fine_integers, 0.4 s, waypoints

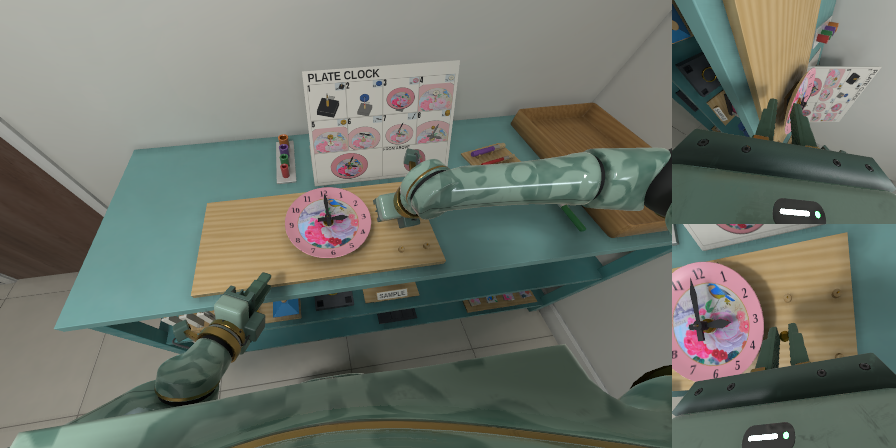R 468 -185 101, 46 3 -89, 9 -100 1, 14. L 341 110 79, 82 -37 -44, 40 -19 90, 20. Base. Head -8 56. Camera 130 -10 581, 56 -8 -83, -14 -99 0
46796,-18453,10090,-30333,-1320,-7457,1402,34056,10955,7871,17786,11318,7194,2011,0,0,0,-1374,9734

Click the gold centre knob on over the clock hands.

49203,-8811,11721,-30052,-2727,-7412,686,34077,10988,7861,17787,11322,7187,2011,-4,-13,-1,-1369,9730
